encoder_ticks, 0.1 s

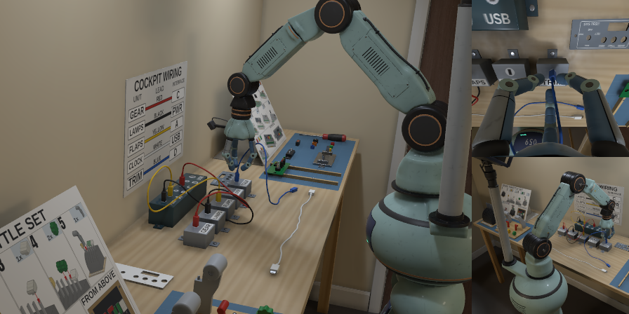R joints 13 37 95 2 43 106, 520 -121 95, 0 0 -100, -51 -86 0, 23, tips 0 -19 146, 16 10 146, -17 10 146. Torso joints 319. Base. Camera 95 1558 636, 24 -93 -29, -96 -27 7
2197,2474,3131,2067,2541,3256,23,0,-19,146,16,10,146,-17,10,146,319,0,0,2048

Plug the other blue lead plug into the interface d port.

2189,2470,3127,2062,2549,3259,23,0,-20,147,16,10,146,-17,10,147,319,0,0,2048
